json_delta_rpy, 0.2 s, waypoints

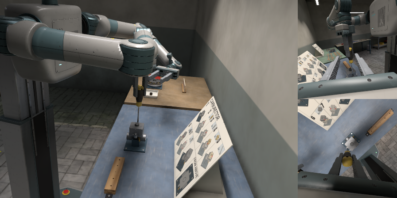R 414 120 253, 0 0 -100, -68 -74 0, 33. L 450 262 286, -17 -99 -3, -99 17 1, 56. Base. Camera 743 -910 660, -25 90 -37, 96 29 6

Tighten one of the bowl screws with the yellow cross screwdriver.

{"right": {"position": {"x": 0.2, "y": 0.1, "z": 0.6}, "rotation": {"roll": 0.0, "pitch": 0.1, "yaw": 35.5}, "grip": 0.00}, "left": {"position": {"x": 0.0, "y": 0.0, "z": -0.1}}}
